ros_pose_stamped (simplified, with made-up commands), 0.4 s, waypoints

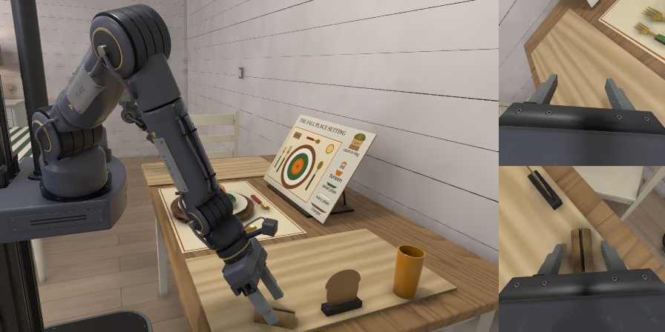R 418 -544 43, 49 -33 -81, -57 -83 0, 62. L 405 436 152, 81 -12 -57, -49 -67 -56, 79. Base. Camera 155 -1030 478, 37 89 -28, 93 -37 4
right_pose: {position: {x: 0.4177, y: -0.5441, z: 0.0428}, orientation: {x: 0.908, y: -0.282, z: 0.296, w: 0.091}}
right_gripper: {position: 0.0620}
left_pose: {position: {x: 0.4050, y: 0.4357, z: 0.1523}, orientation: {x: -0.799, y: 0.384, z: -0.442, w: 0.139}}
left_gripper: {position: 0.0793}
base: {forward: 0.0000, left: 0.0000, turn_left: 0.000}

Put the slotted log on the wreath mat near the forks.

right_pose: {position: {x: 0.4219, y: -0.5466, z: 0.0265}, orientation: {x: 0.908, y: -0.281, z: 0.297, w: 0.091}}
left_pose: {position: {x: 0.4048, y: 0.4358, z: 0.1523}, orientation: {x: -0.799, y: 0.384, z: -0.442, w: 0.139}}
